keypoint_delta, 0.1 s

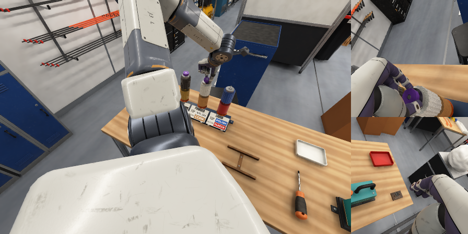R 576 194 -100, 0 100 0, 98 0 19, 96, tips 15 -12 123, 21 106 124, 4 106 125, -13 107 122, -28 104 102. L 164 413 606, 0 100 0, 19 0 -98, 10, tips 19 -30 124, 15 -66 125, 7 -45 63, -10 -43 56, -22 -42 51. Base. Head 79 49. Camera 648, 0 76 65, 100 0 0

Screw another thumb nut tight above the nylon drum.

R498499500501501499501500499 L497499500496500510508500491t495462481i507539479m500500500r500500500l501501500 E499500
